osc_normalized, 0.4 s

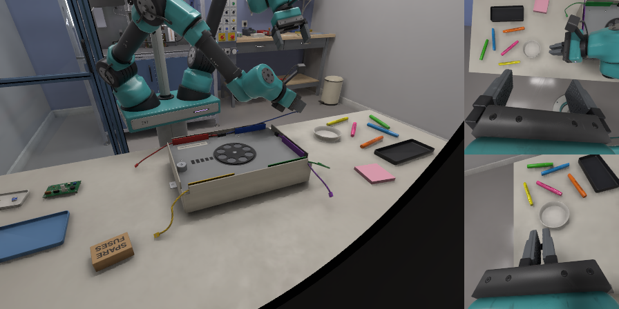R 675 275 123, 17 83 -54, 98 -20 0, 8. L 555 327 317, 61 -2 -79, -25 -95 -17, 94. Camera 1255 -341 422, -74 43 -52, 51 86 -1

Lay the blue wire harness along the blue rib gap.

[0.071, 0.005, -0.176, 0.000, 0.000, 0.000, 1.00, 0.000, 0.000, 0.000, 0.000, 0.000, 0.000, -1.00]
